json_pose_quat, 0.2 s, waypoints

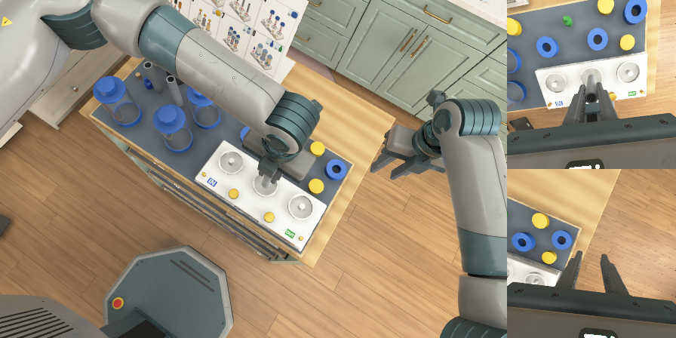R 720 -319 131, 0 0 -100, 26 -97 0, 39. L 549 -92 147, 0 1 -100, 0 -100 -1, 22. Base. Camera 350 -139 785, 28 13 -95, 55 -83 5
{"right": {"position": [0.720, -0.319, 0.131], "rotation": [0.001, -0.992, -0.129, 0.001], "gripper": 0.039}, "left": {"position": [0.549, -0.092, 0.147], "rotation": [0.003, -1.000, 0.002, 0.001], "gripper": 0.022}, "base": [0.000, 0.000, 0.000]}

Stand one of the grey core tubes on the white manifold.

{"left": {"position": [0.549, -0.092, 0.143], "gripper": 0.000}}
